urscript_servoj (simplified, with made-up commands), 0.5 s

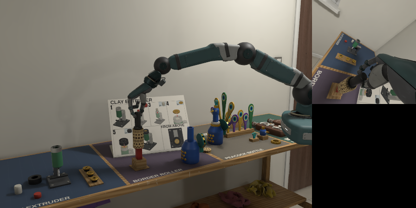R joints -16 52 51 40 0, 786 223 1045, 0 0 -100, 96 27 0, 1, tips 1 35 124, 29 58 125, 7 45 69. Torso joints 634. Base. Camera 431 1407 1328, 22 -96 -19, -98 -22 -2
servoj([-0.2776, 0.9138, 0.8814, 0.6981, 0.0021])
rq_move(251)
set_thumb([0.001, 0.035, 0.124])
set_index([0.029, 0.058, 0.125])
set_middle([0.007, 0.045, 0.069])
set_torso([0.634])
set_base([0.000, 0.000, 0.0000])

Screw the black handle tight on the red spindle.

rq_move(255)
set_thumb([0.015, 0.043, 0.123])
set_index([0.022, 0.049, 0.121])
set_base([0.000, 0.000, -0.0002])
